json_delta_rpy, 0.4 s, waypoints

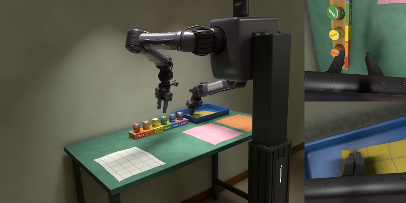R 693 -239 841, 49 -8 -87, -16 -99 0, 3. L 487 165 991, 26 0 -96, -96 1 -26, 45. Base. Camera -811 1069 1412, 82 -53 -23, -55 -83 -6

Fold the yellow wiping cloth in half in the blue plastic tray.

{"right": {"position": {"x": 0.8, "y": 4.6, "z": 0.4}, "rotation": {"roll": 0.0, "pitch": 0.0, "yaw": 0.3}, "grip": 0.12}, "left": {"position": {"x": 0.3, "y": 0.1, "z": -0.2}, "rotation": {"roll": 0.1, "pitch": 0.0, "yaw": 0.0}}, "base": {"forward": 0.0, "left": -0.1, "turn_left": 0.0}}
